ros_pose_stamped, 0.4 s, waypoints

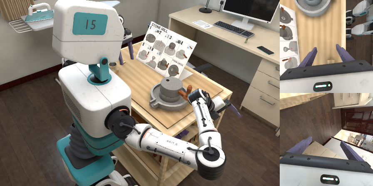R 518 -381 1005, 64 -31 -70, 63 -32 71, 128. L 437 331 1009, 5 -26 -96, -99 -17 -1, 85. Base. Camera -256 -682 1780, 48 59 -65, 80 -60 4
right_pose: {position: {x: 0.5181, y: -0.3813, z: 1.0050}, orientation: {x: 0.787, y: 0.482, z: 0.205, w: 0.325}}
right_gripper: {position: 0.1278}
left_pose: {position: {x: 0.4367, y: 0.3314, z: 1.0090}, orientation: {x: 0.757, y: -0.640, z: 0.104, w: 0.084}}
left_gripper: {position: 0.0847}
base: {forward: 0.0000, left: 0.0000, turn_left: 0.000}

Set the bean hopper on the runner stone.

right_pose: {position: {x: 0.5182, y: -0.3813, z: 1.0051}, orientation: {x: 0.787, y: 0.482, z: 0.205, w: 0.326}}
left_pose: {position: {x: 0.4062, y: 0.4597, z: 0.9556}, orientation: {x: 0.722, y: -0.680, z: 0.094, w: 0.089}}
base: {forward: 0.0003, left: 0.0000, turn_left: 0.000}
